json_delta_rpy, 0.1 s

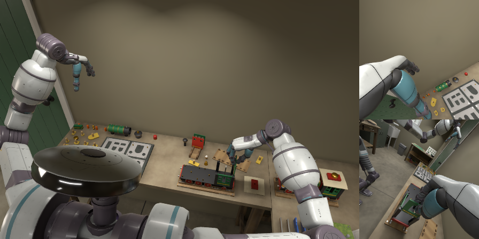R 607 -393 207, 0 11 -99, 2 99 11, 0, tips 21 48 153, 34 67 154, 9 68 154. L 728 394 475, 0 0 -100, -100 0 0, 119, tips 22 14 152, 33 -129 154, 9 -130 154. Base. Camera -212 -284 1115, 75 15 -64, 21 -98 1

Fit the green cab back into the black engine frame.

{"right": {"position": {"x": -0.9, "y": 0.1, "z": -7.3}}}
